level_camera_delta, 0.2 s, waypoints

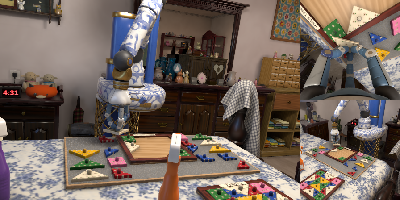R -95 305 942, 0 100 -2, -66 -2 -75, 7, tips 0 -12 146, 9 5 146, -10 5 146. Base. Camera 388, 2 20 98, 99 -10 0

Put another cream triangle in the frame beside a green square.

R560500534501499499493t500507497i491495495m509496496 B500500500
